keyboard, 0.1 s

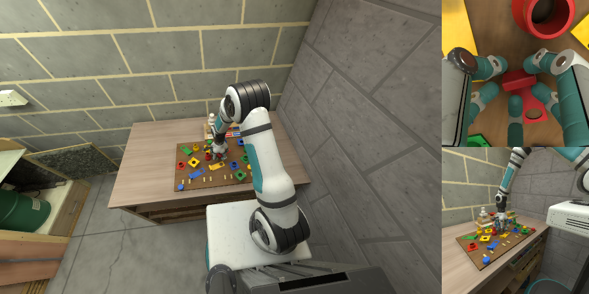R -8 840 533, 1 100 0, 54 0 84, 38, tips 0 -27 146, 26 -9 146, 16 22 146, -16 22 146, -26 -8 147. Base. Head -7 54. Camera 876, 0 81 58, 100 0 0

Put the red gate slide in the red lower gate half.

-
